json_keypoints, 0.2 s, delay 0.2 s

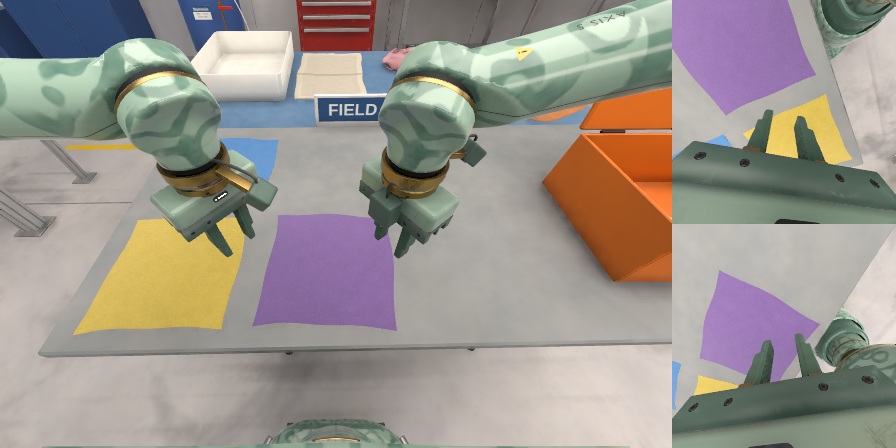R 388 -83 144, 1 0 -100, -79 -62 -1, 31. L 390 149 146, 1 -1 -100, -76 65 -1, 31. Base. Head 0 52. Camera 161 0 469, 62 0 -78, 0 -100 0
{"right": {"points": [387.0, -83.2, 264.4, 407.9, -67.2, 144.5, 367.8, -98.9, 144.2]}, "left": {"points": [388.6, 149.9, 265.6, 369.9, 165.7, 145.3, 409.2, 132.5, 145.9]}, "base": [0.0, 0.0, 0.000], "head": [0.000, 0.900]}

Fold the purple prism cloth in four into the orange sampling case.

{"right": {"points": [362.8, -82.8, 236.4, 378.4, -61.7, 116.5, 348.8, -103.3, 116.2]}, "left": {"points": [365.5, 142.7, 237.8, 352.2, 163.3, 117.5, 380.3, 120.3, 118.0]}, "base": [0.0, 0.2, 0.000]}
